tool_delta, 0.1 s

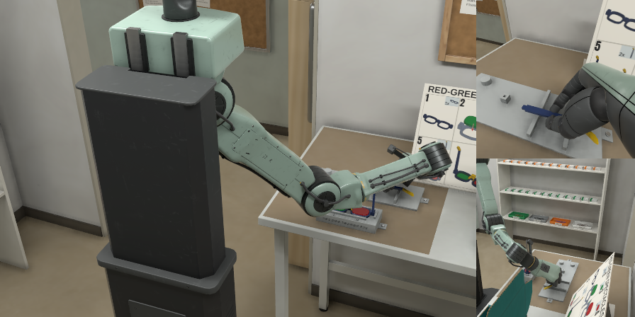R 399 1035 1529, -45 87 20, 41 0 91, 0, tips 20 45 149, 21 70 150, 8 52 86, -14 48 76. Base. Camera 1078, -2 52 86, 100 4 0

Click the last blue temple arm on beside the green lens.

R519495480499494500501t501508497i501492498m500500496r500500497
